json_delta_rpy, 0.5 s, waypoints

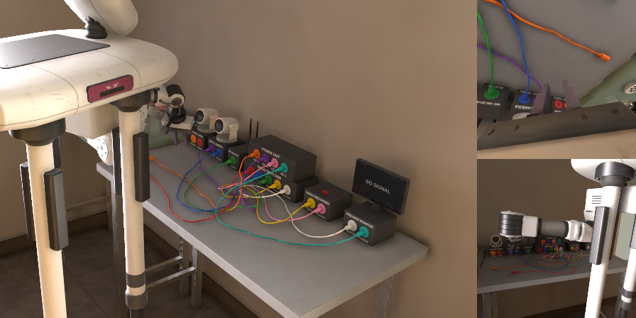R 765 172 948, 35 11 -93, -31 95 0, 26. Base. Camera -817 -965 1729, 80 45 -40, 51 -86 6

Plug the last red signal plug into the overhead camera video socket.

{"arm": {"position": {"x": -112.4, "y": 41.6, "z": -23.6}, "rotation": {"roll": 0.3, "pitch": 0.0, "yaw": 35.9}}, "base": {"forward": 0.1, "left": 0.0, "turn_left": 0.0}}
